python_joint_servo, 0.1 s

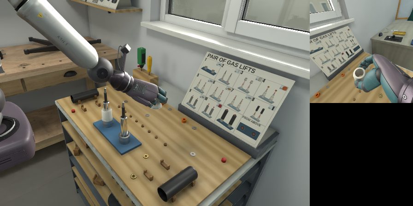R joints 19 17 -6 123 -12 -16 70, 550 -177 246, 65 29 -70, 41 -91 0, 37, tips 15 19 124, 24 71 125, 6 72 125, -10 42 56, -22 42 51. Torso joints 718. Base. Camera 101 -680 629, 57 64 -52, 77 -64 5
arm.servo_j([0.338, 0.296, -0.106, 2.143, -0.201, -0.280, 1.229])
arm.gripper.move(0.037)
arm.move_thumb(0.015, 0.019, 0.124)
arm.move_index(0.024, 0.071, 0.125)
arm.move_middle(0.006, 0.072, 0.125)
arm.move_ring(-0.010, 0.042, 0.056)
arm.move_little(-0.022, 0.042, 0.051)
torso.move(0.718)
base.move(0.000, 0.000, 0.000)

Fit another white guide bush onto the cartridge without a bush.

arm.servo_j([0.375, 0.058, -0.032, 2.300, -0.321, -0.198, 1.308])
arm.gripper.move(0.023)
arm.move_thumb(0.016, 0.037, 0.120)
arm.move_index(0.023, 0.062, 0.123)
arm.move_middle(0.006, 0.064, 0.122)
arm.move_ring(-0.011, 0.042, 0.057)
arm.move_little(-0.021, 0.041, 0.052)
